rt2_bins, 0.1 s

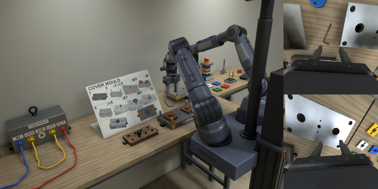R 585 -216 110, 2 1 -100, 45 -90 0, 57. L 547 3 95, -1 0 -100, 1 -100 0, 57. Base. Camera -566 901 732, 78 -47 -41, -54 -84 -7

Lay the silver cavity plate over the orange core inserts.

0 134 121 125 128 130 105 123 140 118 125 128 128 128 123 128 128 128
